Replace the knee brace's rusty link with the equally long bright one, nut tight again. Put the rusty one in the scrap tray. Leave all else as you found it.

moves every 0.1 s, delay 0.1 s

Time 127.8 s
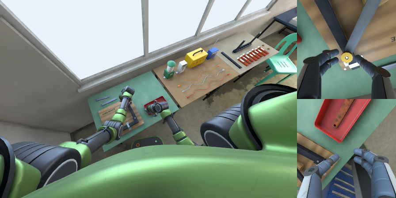C564 R509720318500600500594500466035t500473645i512525646m488525646e564655235 L448735352505600501402505483038t500528645i512473646m488473646e451648275

L499498499499435500500
L500498499499435500500
L500498499500435500500
L500499499500434500500
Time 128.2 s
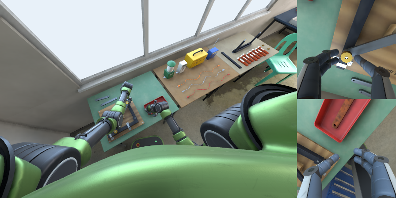C564 R509720318500600500594500466035t500473645i512525646m488525646e564655234 L448735352503600504443504418038t500528645i512473646m488473646e450642286

L499499498499434500500
L499499498499434500500
L499499498499434500500
L499499499500434500500
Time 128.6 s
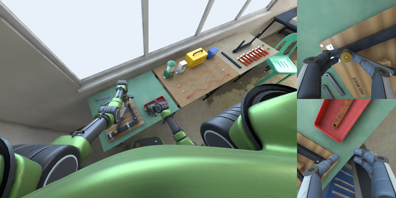C564 R509720317500600500594500466035t500473645i512525646m488525646e564655234 L448735352499600504519504402038t500528645i512473646m488473646e445641288

L500499499500435500500
L500499498500435500500
L500499498500435500500
L500500498501434500500
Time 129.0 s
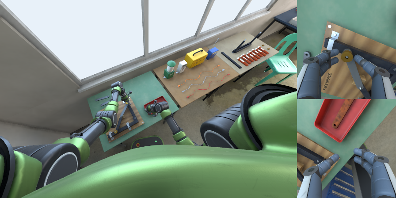C564 R509720318500600500594500466035t500473645i512525646m488525646e565655234 L448735352495600502583505444038t500528645i512473646m488473646e442646279

L501500499501434500500
L501500498501434500500
L500500499501434500500
L500500498501434500500
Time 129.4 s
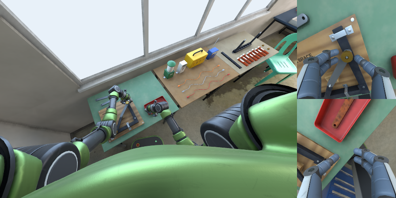C564 R509720318500600500594500466035t500473645i512525646m488525646e565655235 L448735352495600498598506521038t500528645i512473646m488473646e443652266

L500500499501435500500
L501500499501438500500
L501500499501441500500
L501500500502456500500
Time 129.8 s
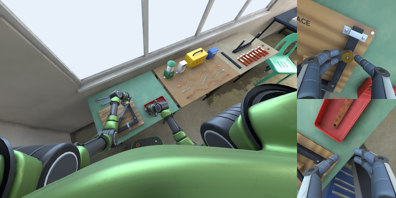C564 R509720318500600500594500466035t500473645i512525646m488525646e564655235 L448735352497600495555506583038t500528645i512473646m488473646e445655256

L502499500502475500500
L501499500
hold
hold
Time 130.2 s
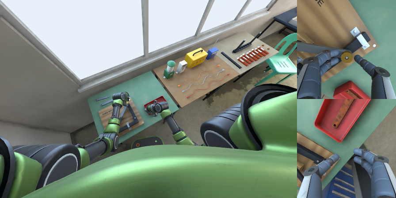C564 R509720318500600500594500466035t500473645i512525646m488525646e564655235 L448735352498600496528505596038t500528645i512473646m488473646e445656254

Lt500499500i500501500m500501500
Lt500496500i500504500m500505500
hold
Lt500496500i500504500m500505500
Lt500496500i500504500m500505500
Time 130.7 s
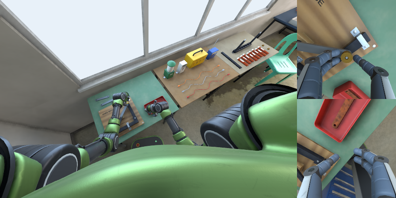C564 R509720318500600500594500466035t500473645i512525646m488525646e564655235 L448735352498600496528505596030t500524645i512477646m488478646e445656254

Lt500496500i500504500m500505500
Lt500501500i500504500m500505500
Li500504500m500505500
Li500504500m500502500
Li500504500m500499500
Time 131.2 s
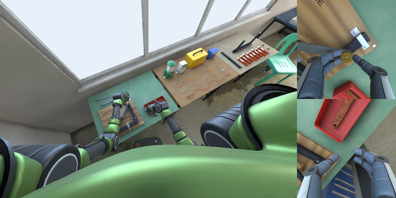C564 R509720318500600500594500466035t500473645i512525646m488525646e564655235 L448735352498600496528505596025t500525645i512483646m488483647e446656254

Li500504500m500499500
Li500504500
Lt500495499i500503499m500505499
Lt500489497i500507497m500510497
Lt500488496i500508496
L501499499500508500500t500487495i500510496m500510496
L501499499500519500500t500485495i500512496m500512496
L500499499500535499500t500484494i500513495m500514495
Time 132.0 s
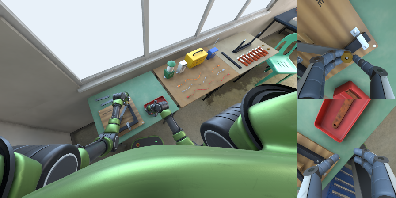C564 R509720318500600500594500466035t500473645i512525646m488525646e564655235 L448735352498600496532505594021t500522644i512485646m488484646e445655255

L500499499500550499500
L501499499500560499500t500483494i500514495
L501499499500565499500t500481493i500515494m500515494
L501499499500566499500t500483494i500513495m500513495
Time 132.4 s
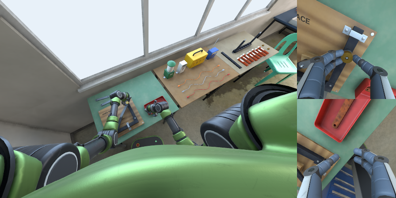C564 R509720318500600500594500466035t500473645i512525646m488525646e564655235 L448735352496600497580505560020t500522644i512485646m488485646e443653262

L501499499500566499500
L501499498500566499500
L501499498500566499500
L501499498500566499500
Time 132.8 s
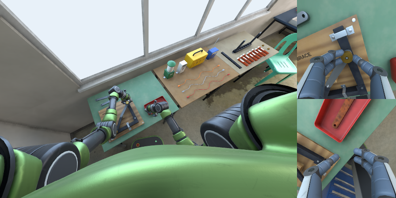C564 R509720318500600500594500466035t500473645i512525646m488525646e565655234 L448735352495600501599505485020t500522644i512485646m488485646e442648275

L501499498499566499500
L500499498499566499500
L500499498499566500500
L500499498500566500500
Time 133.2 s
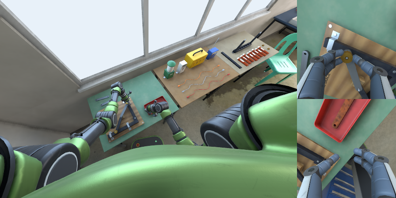C564 R509720317500600500594500466035t500473645i512525646m488525646e564655234 L448735352498600504558505419020t500522644i512485646m488485646e444642287

L500499498500565500500
L500499498499565500500
L500499498499566500500t500482493i500515494m500516494
L500499498500566500500t500483494i500514495m500515494
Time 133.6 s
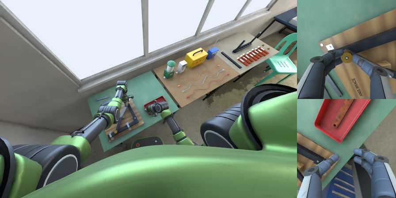C564 R509720317500600500594500466035t500473645i512525646m488525646e564655234 L448735352501600505484505401020t500522644i512485646m488485646e448640289

L500499498500566500500
L499499498500566500500t500482493
L499499499500566500500m500516494
L499499499500566500500t500479491i500517493m500518492
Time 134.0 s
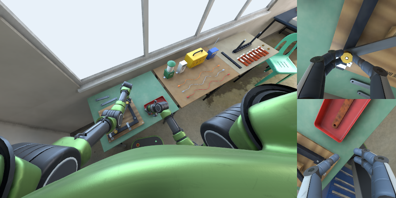C564 R509720317500600500594500466035t500473645i512525646m488525646e564655234 L448735352505600502418505443020t500522644i512485646m488485646e451646280

L500499499501566500500t500477490i500519492m500520491
L500499499501566500500
L500499499501566500500t500478491i500517493m500519492
L500499499501565500500t500477490i500518492m500520491
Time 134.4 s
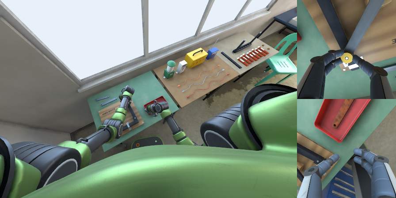C564 R509720318500600500594500466035t500473645i512525646m488525646e564655235 L448735352505600498402506519019t500521644i512486646m488485646e451652267

L500499499501565500500
L500499499502564500500
L500499499502561500500
L500499500502550500500
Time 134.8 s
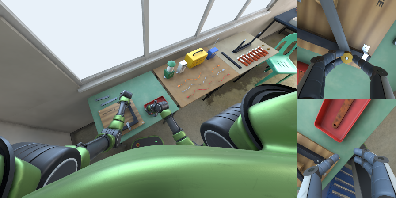C564 R509720318500600500594500466035t500473645i512525646m488525646e565655235 L448736352503600495444506582019t500522644i512486646m488485646e448655256

L500499500502530500500
L500499500501513499500
hold
hold
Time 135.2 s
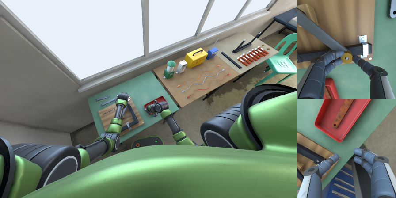C564 R509720318500600500594500466035t500473645i512525646m488525646e564655235 L448736352501600496476505597019t500521644i512486646m488485646e447656255

hold
L501498500t500487495i500510496m500512495
L501498499500498500500t500499500i500501500m500501500
L501498499500489500500t500501500i500499500m500499500
L501498499500476500500t500502500i500498500m500498500
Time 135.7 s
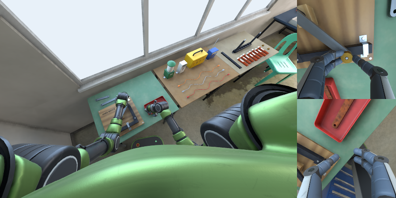C564 R509720318500600500594500466035t500473645i512525646m488525646e564655235 L448735352502600495475505597022t500523644i512485646m488483647e447655255

L501498499500459500500t500503500i500497500m500497500
L500498499500445501500t500506500i500490500m500491500
L499499499500436501500t500507501i500489500
L500499500500433501500t500504501i500492500
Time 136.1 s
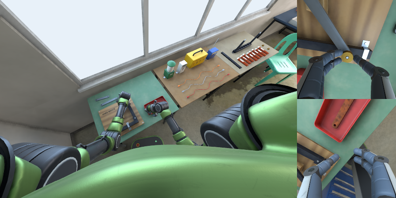C564 R509720318500600500594500466035t500473645i512525646m488525646e564655235 L448735352504600496431506572032t500527645i512479646m488478647e449654260

L500499500500432501500t500499501
L500498500500432501500t500498500
L499498499499432501500
L499498499499432501500
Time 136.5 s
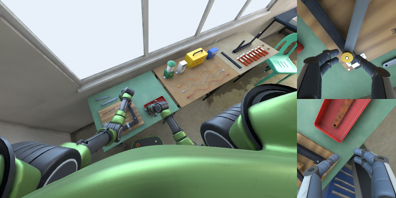C564 R509720318500600500594500466035t500473645i512525646m488525646e564655235 L448735352505600500400505499038t500528645i512473646m488473647e451649273

L500499499499432501500
L500499499499432500500
L500499499499432500500
L499499499499432500500
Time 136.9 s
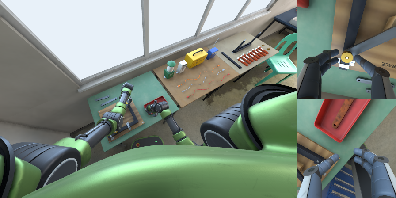C564 R509720318500600500594500466035t500473645i512525646m488525646e564655234 L448735352503600504433505426038t500528645i512473646m488473647e450642285

L499499498499432500500
L499499498499432500500
L499499498499433500500
L500499499499433500500
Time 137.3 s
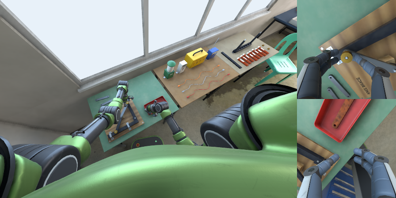C564 R509720317500600500594500466035t500473645i512525646m488525646e564655234 L448735352500600505508505400038t500528645i512473646m488473647e446640289

L500499499500432500500
L500500499500432500500
L500500498500432500500
L500500498500432499500
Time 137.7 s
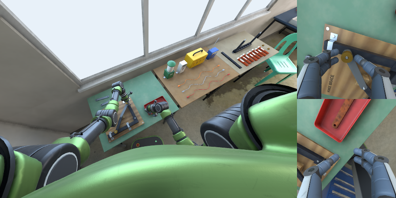C564 R509720317500600500594500466035t500473645i512525646m488525646e565655234 L448735352496600503578505438038t500528645i512473646m488473647e442645281

L500500498500432499500
L501500498500436499500
L501499498500455500500
hold
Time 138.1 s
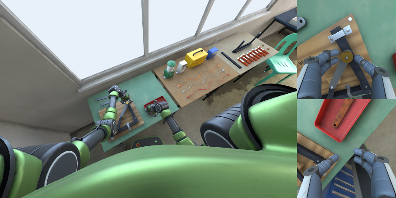C564 R509720318500600500594500466035t500473645i512525646m488525646e565655235 L448736352496600499599504512038t500528645i512473646m488473647e442651268

L500499499501493500500
hold
hold
hold
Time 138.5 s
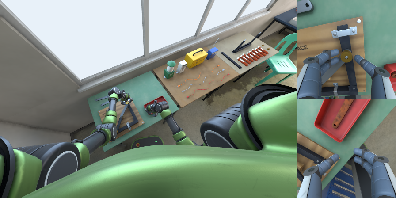C564 R509720318500600500594500466035t500473645i512525646m488525646e564655235 L448735352496600499597504524038t500528645i512473646m488473647e442652267

hold
Lt500496500i500504500m500505500
hold
Lt500496500i500504500m500505500
Lt500496500i500504500m500506500
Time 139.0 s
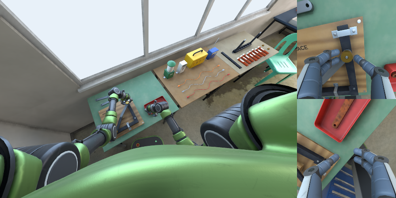C564 R509720318500600500594500466035t500473645i512525646m488525646e564655235 L448735352496600499597504524031t500525645i512476646m488477647e442652267

Lt500496500i500504500m500506500
Lt500501500i500504500m500506500
Lt500501500i500504500m500506500
Li500504500m500501500
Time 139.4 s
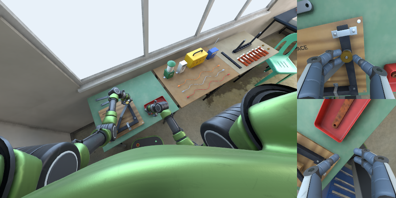C564 R509720318500600500594500466035t500473645i512525646m488525646e564655235 L448735352496600499597504524025t500524645i512481646m488483647e442652267

Li500504500
Li500504500
Lt500495499i500503499m500506498
Lt500486495i500509496m500513495
Lt500478491i500515493m500519492
Lt500480492i500515494m500517493
L501499500500506500500t500483493i500513495m500515494
